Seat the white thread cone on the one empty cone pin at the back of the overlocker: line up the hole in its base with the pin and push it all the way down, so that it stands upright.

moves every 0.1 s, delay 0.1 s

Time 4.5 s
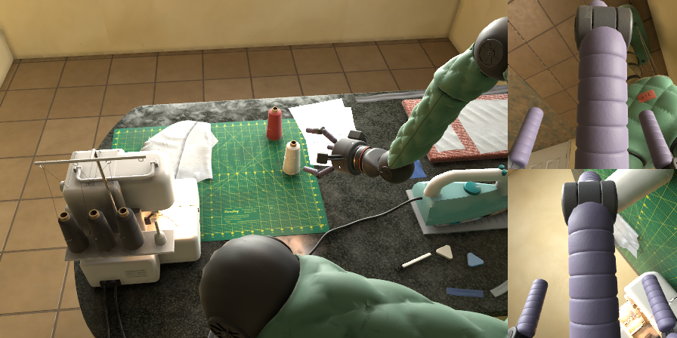C546 R539709461435539565532592477102e603602407 L502637288500600500490500600102e582578252

R498503506
hold
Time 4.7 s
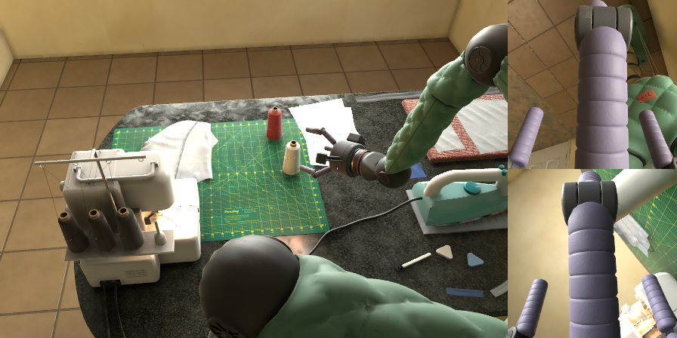C546 R538710463433533567525594478102e602606409 L502637288500600500490500600102e582578252

R501498500500500501500
hold
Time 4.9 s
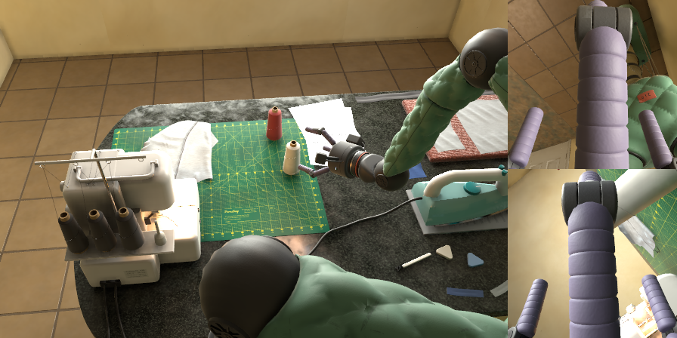C546 R538711464433531567522595478102e601608410 L502637288500600500490500600102e582578252

hold
R497501504500500500494
